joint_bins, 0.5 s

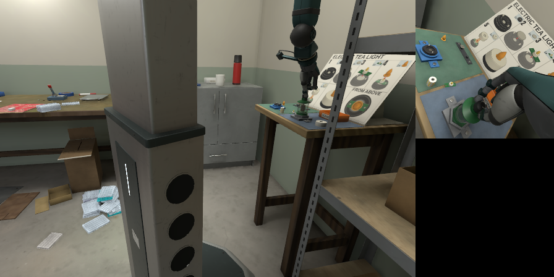R joints 2 76 101 -34 0, 565 1 903, 0 0 -100, 100 -3 0, 0, tips 5 36 124, 26 56 125, 6 45 78. Torso joints 936. Base. Camera -270 -431 1034, 58 73 -36, 79 -61 2

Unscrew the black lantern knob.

128 128 128 128 128 30 131 116 129 126 139 130 128 128 128 128 128 128 128
